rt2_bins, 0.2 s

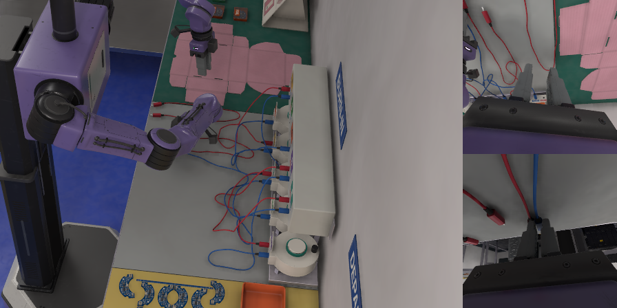R 318 106 831, -57 -2 -82, 4 -100 0, 11. L 406 311 999, 13 -4 -99, 31 95 0, 27. Base. Camera 500 -1442 2329, 1 72 -70, 99 7 9

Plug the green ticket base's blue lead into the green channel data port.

0 130 128 159 127 128 120 255 128 128 128 128 128 128 182 128 128 128
